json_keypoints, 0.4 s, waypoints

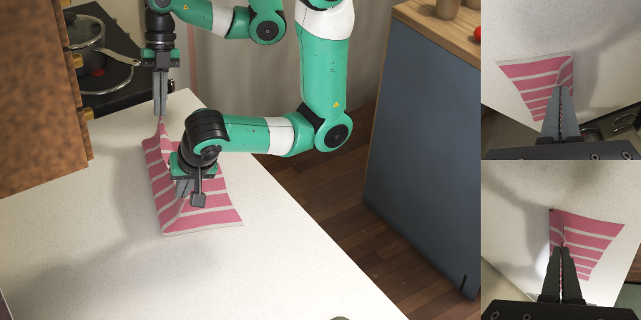R 216 -134 107, 16 42 -89, -99 3 -17, 2. L 220 137 106, 15 -42 -90, 98 -3 17, 1. Base. Camera 338 1029 966, -19 -73 -66, -96 27 -1
{"right": {"points": [196.4, -184.5, 213.9, 227.0, -134.4, 108.6, 205.2, -133.8, 104.9]}, "left": {"points": [202.9, 187.5, 213.3, 230.9, 136.7, 107.7, 209.8, 137.3, 104.0]}, "base": [0.0, 0.0, 0.000]}

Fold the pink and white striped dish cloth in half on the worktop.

{"right": {"points": [195.1, -184.7, 213.8, 224.5, -134.6, 108.4, 204.8, -134.0, 105.0]}, "left": {"points": [201.7, 187.8, 213.1, 228.6, 137.0, 107.4, 208.9, 137.5, 104.0]}, "base": [-0.4, -0.1, 0.000]}
